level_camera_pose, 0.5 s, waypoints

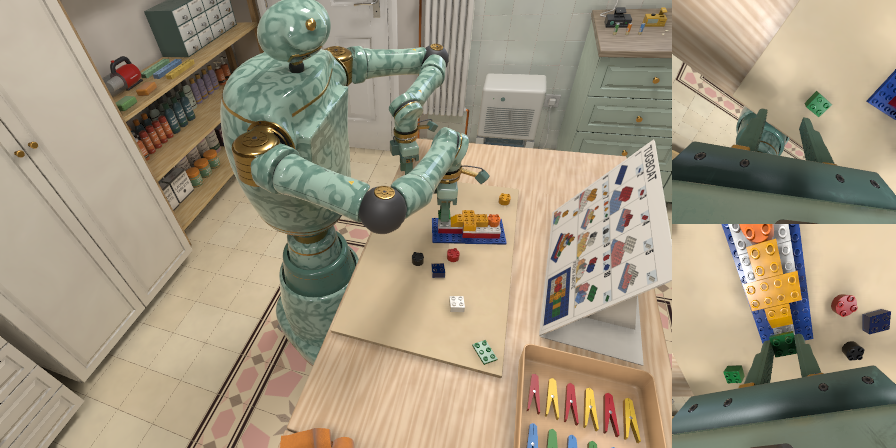R 201 751 812, 1 100 0, -14 0 -99, 30. L 122 748 1004, 0 100 -1, 13 -1 -99, 46. Base. Camera 834, -9 68 73, 99 13 0
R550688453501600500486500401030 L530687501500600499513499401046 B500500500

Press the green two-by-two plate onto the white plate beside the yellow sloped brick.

R551693453501600500484500401021 L531687501
